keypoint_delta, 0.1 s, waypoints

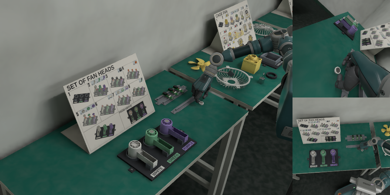R 356 1019 1459, -1 100 0, -66 0 -75, 18, tips 17 24 106, 17 70 107, 6 43 74, -10 41 66, -21 39 60. Base. Camera 1035, 4 57 82, 100 -7 0

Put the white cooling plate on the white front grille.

R503506497495500499501500505t500500500i500500500m500500500r500500500l500500500 B500500500
